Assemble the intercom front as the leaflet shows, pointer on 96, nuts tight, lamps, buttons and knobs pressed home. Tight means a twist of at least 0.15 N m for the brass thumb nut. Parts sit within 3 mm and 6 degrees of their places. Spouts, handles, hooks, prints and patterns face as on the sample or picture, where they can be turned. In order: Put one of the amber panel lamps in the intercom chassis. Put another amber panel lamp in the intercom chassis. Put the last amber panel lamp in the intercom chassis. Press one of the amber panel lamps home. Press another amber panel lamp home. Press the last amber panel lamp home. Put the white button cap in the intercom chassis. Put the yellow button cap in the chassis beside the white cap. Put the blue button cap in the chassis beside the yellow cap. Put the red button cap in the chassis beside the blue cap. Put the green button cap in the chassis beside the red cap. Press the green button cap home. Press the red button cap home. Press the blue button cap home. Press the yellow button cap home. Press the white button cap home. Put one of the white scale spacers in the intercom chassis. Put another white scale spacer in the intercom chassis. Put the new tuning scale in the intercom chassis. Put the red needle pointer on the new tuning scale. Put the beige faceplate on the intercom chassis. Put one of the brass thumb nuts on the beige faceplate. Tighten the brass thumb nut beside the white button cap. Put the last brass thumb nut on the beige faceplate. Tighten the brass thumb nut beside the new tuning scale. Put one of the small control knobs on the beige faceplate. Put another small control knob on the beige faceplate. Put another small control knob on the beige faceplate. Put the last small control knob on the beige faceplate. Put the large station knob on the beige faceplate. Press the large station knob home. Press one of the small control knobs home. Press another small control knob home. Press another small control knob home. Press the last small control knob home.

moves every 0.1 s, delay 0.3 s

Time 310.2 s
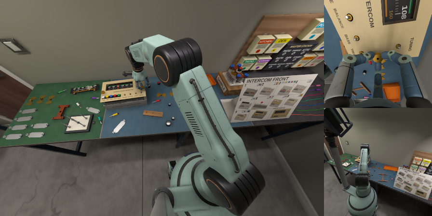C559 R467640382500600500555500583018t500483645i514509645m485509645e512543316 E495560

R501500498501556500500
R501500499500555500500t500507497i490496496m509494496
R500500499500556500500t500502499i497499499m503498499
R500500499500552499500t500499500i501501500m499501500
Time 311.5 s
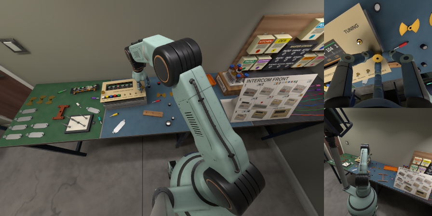C559 R468640382500600500571500430026t500478646i518510646m482511646e512543316 E495560

R500500500500445500500
R500500500499444501500
R500500500499445501500
R500500500500445500500
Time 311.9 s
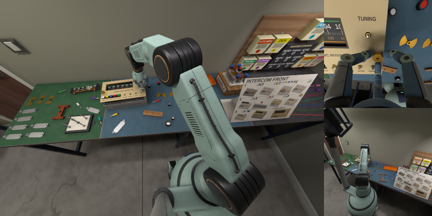C559 R467640382500600500597500477029t500477647i520511646m480511647e512543316 E495560

R500500500500445500500
R500500500500444501500
R500500500500445501500
R500500500500445500500
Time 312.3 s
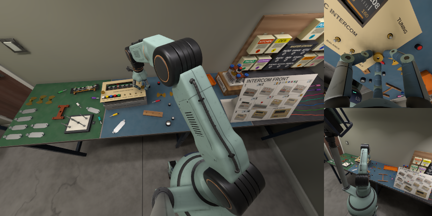C559 R467640382500600500582500558030t500477647i520511646m480511647e512543316 E495560

R500500500499445500500
R500500500499444500500
R500500500500444501500
R500500500500445501500
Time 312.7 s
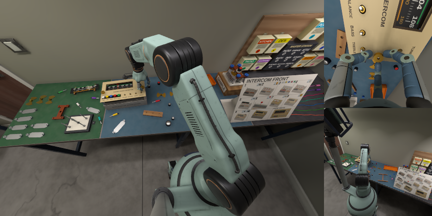C559 R467640382500600501511499599030t500477647i520511646m480511647e512543316 E495560

R500500500500445500500
R500500500500445500500
R500500500500444500500
R500500500500445500500
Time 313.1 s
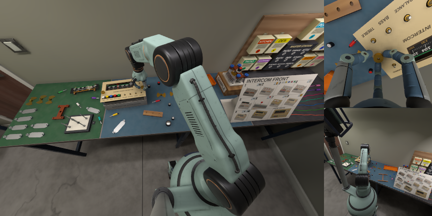C559 R467640382499600500433500574030t500477647i520511646m480511647e512543316 E495560

R500500500499445500500
R500500500499444500500
R500500500500445501500
R500500500500445501500
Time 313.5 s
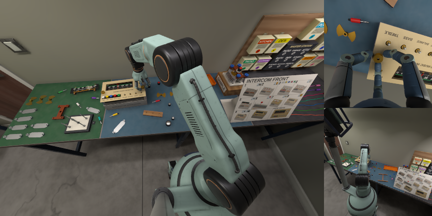C559 R468640382500600500400500500030t500477647i520511646m480511647e512543316 E495560

R500500500500445501500
R500500500500444500500
R500500500500444500500t500505500i496498500m504498500
R500500500500445501500
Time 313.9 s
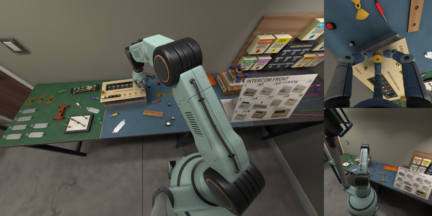C559 R468640382500600500434500425030t500477647i520511646m480511647e512543316 E495560

R500500500500449501500t500505500i496498500m505497500
R500500500500469500500t500502499i498499499m503498499
R500500500500488500500t500506497i493496496m508496496
R500500500500498500500t500511494i488493493m513493492
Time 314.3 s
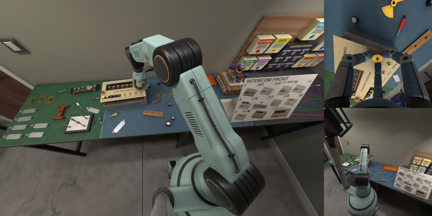C559 R468640382500600500513500401024t500480647i517510647m482510647e512543316 E495560

Rt500510496i490494495m511494494
R500499499500505500500t500509496m510493494
R500499499500525500500
R500499500500546500500i490496495
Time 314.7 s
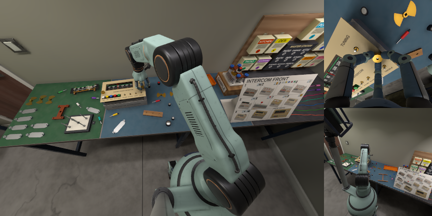C559 R468640382500600500540500408020t500481646i515508645m485509646e512543316 E495560

R500499500500555499500t500510495i488496494m511492493
R500499500500557499500
R500500500500558500500m511491493
R500499500500558500500
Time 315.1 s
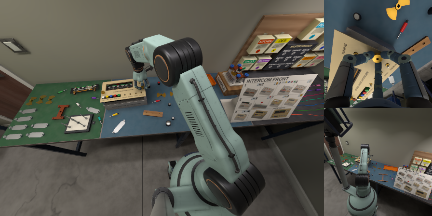C559 R468640382500600500504500400018t500482646i515507645m485509646e512543316 E495560

R500499500500557499500
R500500500500557499500
R500499500500558499500
R501499500500557499500
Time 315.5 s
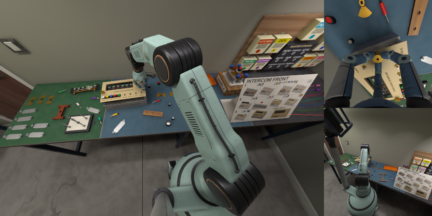C559 R468640382499600500426499433018t500482646i514508645m485509646e512543316 E495560

R501500500501557500500
R501499500501558500500
R501499500500557499500
R501500500499557499500
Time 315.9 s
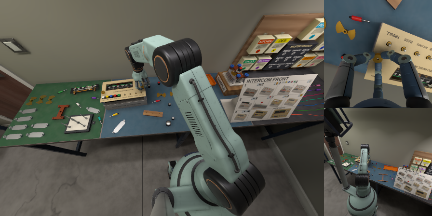C559 R467640382500600500401500513018t500483646i514508645m485510646e512543316 E495560

R501499500500558500500
R502499500500557500500
R502500499500557499500
R501500499500558499500m510490494
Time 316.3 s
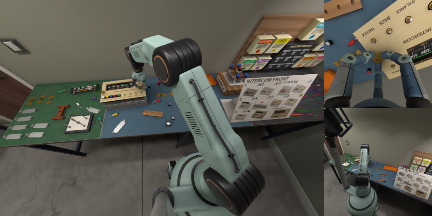C559 R467640382500600500447500585018t500483646i514508645m485510645e512543316 E495560

R501499499500558499500
R502499499500557500500
R502500499500557500500
R501500499500554499500
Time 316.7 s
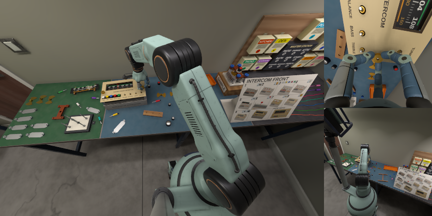C559 R467641382500600500531500595018t500483646i514508645m485510645e512543316 E495560

R501499498500533499500
R501500498500511500500i487496494m510490494
hold
hold
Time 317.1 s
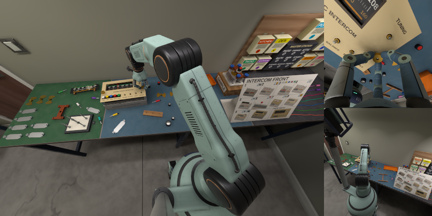C559 R467641382500600500592500539018t500482646i515507645m485509645e512543316 E495560

R500500499500519499500
R500499499500535499500i486497494m509489494
R500500499500526500500
hold
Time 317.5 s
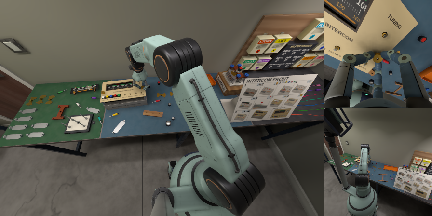C559 R467641382499600500595501530018t500482646i515507645m486509645e512543316 E495560

Ri485498493
hold
R500499499500504500500
R500499499500520500500m508488493
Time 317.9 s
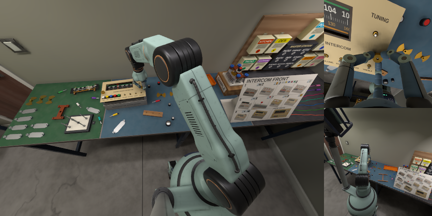C559 R467641382500600500600500496018t500482646i515507645m486509646e512543316 E495560

R500500499500534499500
R500499499500525499500
R500499499500509500500
Ri484499493m507487494
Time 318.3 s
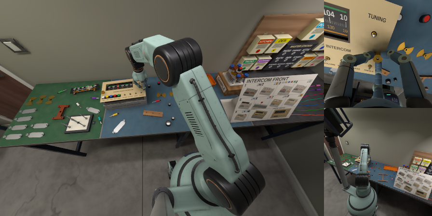C559 R467641382500600500599501483018t500482646i515507645m486509645e512543316 E495560

hold
R500500499500504500500
R500500499500520500500
R500499499500534500500t501509496i483500493m506486494
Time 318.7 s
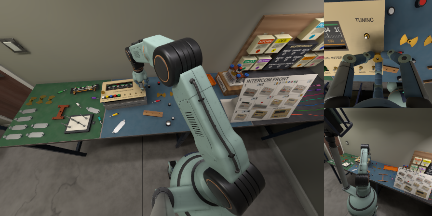C559 R468640382500600500593500462018t500482646i516507645m487510645e512543316 E495560

R500499500499526500500
Rt501510496i485498493m504485495
R500500500500502500500
hold
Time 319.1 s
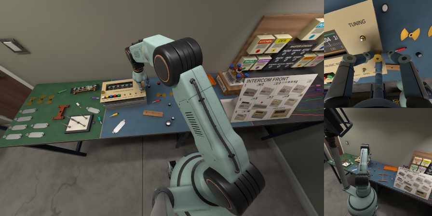C559 R468640382500600500580501439018t500482646i514508645m488510645e512543316 E495560

hold
Rt501508497i490498495m505492496
Rt500503499i496499499m501496499
Rt500499500i501501500m499500500
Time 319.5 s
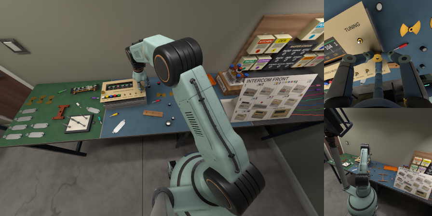C559 R468640382499600500574501433018t500482646i514509645m488510645e512543316 E495560

Rt500497500i502502500m496501500
Rt500497500i502502500
hold
Rt500498500
hold
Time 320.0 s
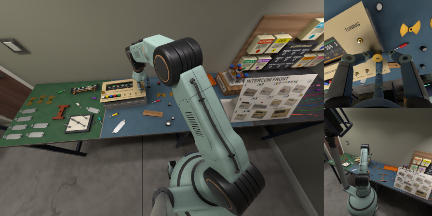C559 R468640382499600500574501433022t500479646i516510645m486512645e512543316 E495560

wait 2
R500500501500477500500
R500500501500454500500
R500500500500447500500m499500500
R500500499500447500500
R500500500500446501500
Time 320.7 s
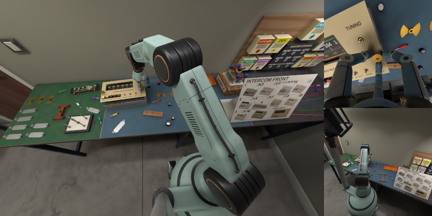C559 R468640382500600500583500444026t500477646i517510646m484512645e512543316 E495560

R500500500500445501500
R500500500500445500500t500501500
R500500500500445500500
R500500500499445500500
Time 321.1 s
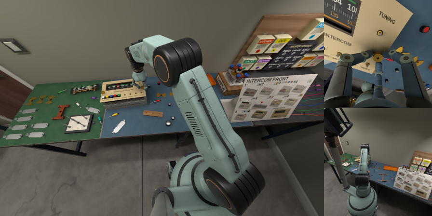C559 R468640382500600500598500521026t500477646i517510646m483512645e512543316 E495560

R500500500499446500500t500503501i498498501m501497501
R500500500500446501500t500503501i502500501
R500500500500449501500t500504501m502497501
R500500500500468500500t500503499i496497499m503498499
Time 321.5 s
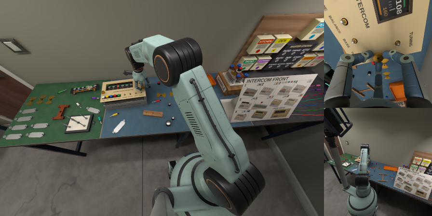C559 R468640382500600500550500587026t500478646i518511646m483512645e512543316 E495560

Rt500507496i489493495m509495495
Rt500509495i485492493m513494493
R500500500500500500500t500506497i489494495m510496495
hold
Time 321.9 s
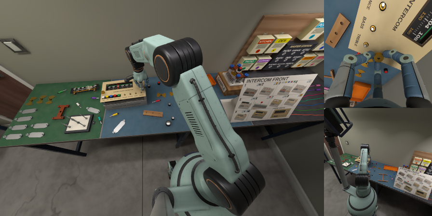C559 R468640382500600500484500599022t500482647i518510646m484508647e512543316 E495560

R500500500500503500500
R499500500500519500500
R499500501500533500500
R499500501500525500500
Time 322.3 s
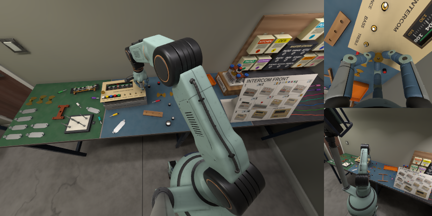C559 R468640382500600500483500599019t500484645i516510646m484507646e512543316 E495560

Rt500507497i487497495m509493495
R498500501500502500500t500509496i485497493m509491494
Rt500510496i483497493m510490494
Rt500507497i488497495m508493496
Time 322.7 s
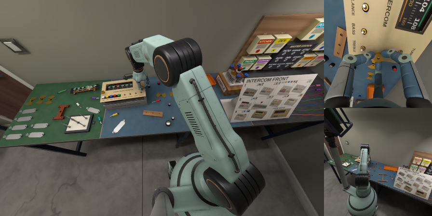C559 R467640382500600500517500599019t500483646i518506646m487509645e512543316 E495560

Rt500502499i496499499m503498499
Rt500499500i501501500m499501500
Rt500497500i503502500m497502500
R499500500t500497500i503502500
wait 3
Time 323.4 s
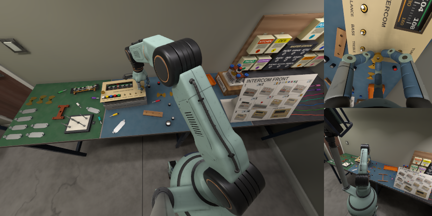C559 R467640382500600500517500598023t500481646i519507646m484510646e512543316 E495560

Ri500501500m499501500
Rt500499500i500502500m498501500
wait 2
Rt500499500i500501500m498500500
R500500500500499500500i500501500
R500500500500491500500m499500501
R500500501500483500500i500501501m499500501
R500500501500487500500
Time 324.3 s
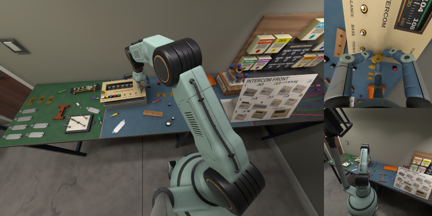C559 R467640382500600500517500598029t500478646i521510646m481512646e512543316 E495560

Ri500501500
Ri500501500
hold
Rt500504501i496498500m505497500
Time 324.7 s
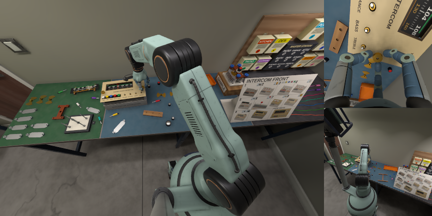C559 R467640383500600500501500600030t500477646i520511647m480512647e512543316 E495560

hold
Rt500504500i496498500m505497500
Rt500503499i497498499m504498499
Rt500508496i491495495m510494494
Rt500509496i490495495m511493494
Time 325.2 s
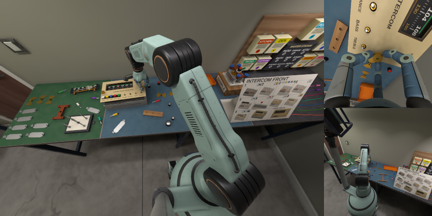C559 R467640383500600500501500600025t500480647i518510647m483510647e512543316 E495560

R500500500t500510496i489494495m513492493
Rt500510495i489494494m514492492
hold
Ri488494494m515491492
Rm515491491
R500500500500502500500t500511495i487493493m516491491
R500500500500513500500
R500500500500525500500m516490490
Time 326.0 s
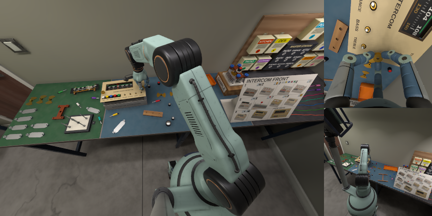C559 R467640383500600500501500600020t500482646i515508645m484509647e512543316 E495560

R500500500500531500500i485494493
R499499500500530500500t500513494i482494491m514489491
R499499500500518500500t500515493i480495489m514486490
R500500500500506500500t500514493i480496490m514485490
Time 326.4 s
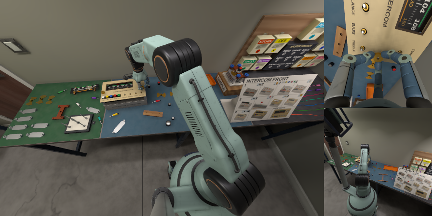C559 R468640382500600500520500598018t500482646i516507645m487509645e512543316 E495560

Ri480497490m514484489
Ri479498490m513483489
Rt500510495i484499493m510487492
R500499500500501500500t500503499i494499498m504495498
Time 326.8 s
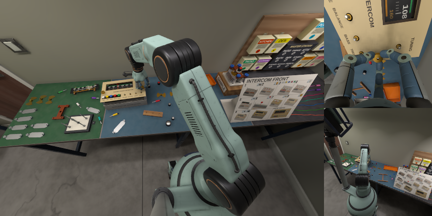C559 R467641382500600500547500588017t500483646i516505645m488511645e512543316 E495560

Rt500499500i501500500m499501500
R500500500t500497500i503502500m497501500
Rt500496500i504503500m496502500
hold
Rt500497500i502503500m496501500
hold
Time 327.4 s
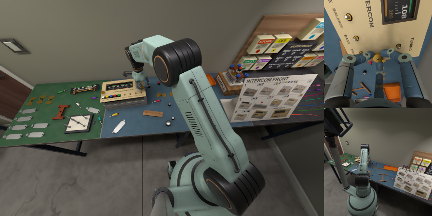C559 R467640382500600500547500588022t500481646i518505645m487513646e512543316 E495560

hold
Ri500502501m498499501
R500501500t500499501i500502501m498499501
R500500500
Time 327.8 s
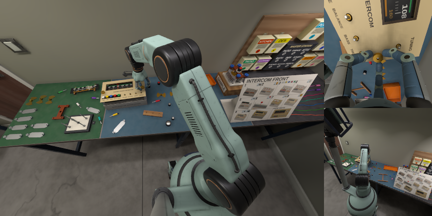C559 R467640382500600500547500588029t500477646i521508645m482514646e512543316 E495560

R501498500
R502492501500499500500t500499500
R506485501i500501500
R517481502500497500500m499499500
R530481503500494500500i500501500
R545488504500491500500
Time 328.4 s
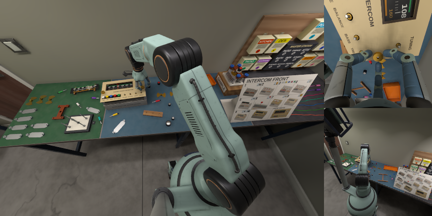C559 R468639382500600500547500588031t500476647i521510646m480513646e512543316 E495560

R557496506500489500500
R557504506499489500500
R550508505499491500500
R536508503500493500500i500501500
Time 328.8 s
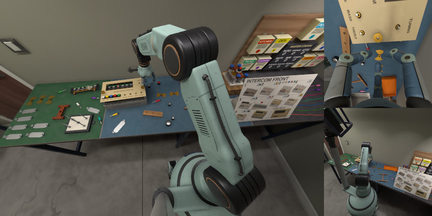C559 R481632384500600500539500592032t500476646i521511646m479512646e520535314 E495560

R523505502500495500500
R510502501500498499500
hold
hold
